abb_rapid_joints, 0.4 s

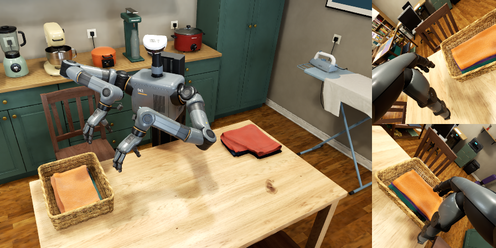R joints 100 72 -82 137 78 -92 113, 486 -109 1044, -7 4 -100, 88 -47 -8, 96, tips 17 -13 122, 29 106 123, 6 107 125, -18 107 121. L joints 51 45 -28 113 57 -91 29, 596 111 1039, -3 2 -100, -89 46 3, 96, tips 17 13 122, 29 -106 123, 6 -107 124, -18 -107 121. Torso joints 596. Base. Camera 1533 721 1915, -80 -29 -53, -36 93 3
T_ROB_R: MoveAbsJ [100.4,71.9,-81.6,136.5,78.3,-92.4,113.2], vmax, fine, tool0;
T_ROB_R: g_MoveTo 96.0;
T_ROB_R: Set_thumb [17.2,-13.0,121.8];
T_ROB_R: Set_index [29.1,106.4,123.3];
T_ROB_R: Set_middle [5.6,106.6,124.9];
T_ROB_R: Set_ring [-18.0,107.3,121.2];
T_ROB_L: MoveAbsJ [51.5,45.5,-28.3,112.9,57.5,-91.2,29.0], vmax, fine, tool0;
T_ROB_L: g_MoveTo 96.0;
T_ROB_L: Set_thumb [17.1,12.8,121.9];
T_ROB_L: Set_index [29.1,-106.3,123.3];
T_ROB_L: Set_middle [5.6,-106.6,124.5];
T_ROB_L: Set_ring [-18.0,-106.9,121.2];
Set_torso [596.5];
Set_base [0.0,0.0,0.0];

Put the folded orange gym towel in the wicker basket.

T_ROB_R: MoveAbsJ [102.7,69.9,-81.4,136.4,80.7,-92.2,113.9], vmax, fine, tool0;
T_ROB_R: Set_thumb [17.4,-13.1,122.1];
T_ROB_R: Set_index [29.0,106.3,123.3];
T_ROB_R: Set_middle [5.6,106.8,124.9];
T_ROB_R: Set_ring [-18.5,107.2,121.3];
T_ROB_L: MoveAbsJ [49.0,48.6,-25.0,116.3,59.3,-93.4,29.6], vmax, fine, tool0;
T_ROB_L: Set_thumb [17.4,12.6,121.4];
T_ROB_L: Set_index [28.6,-106.6,123.6];
T_ROB_L: Set_middle [5.6,-106.8,124.4];
T_ROB_L: Set_ring [-18.4,-106.9,121.2];
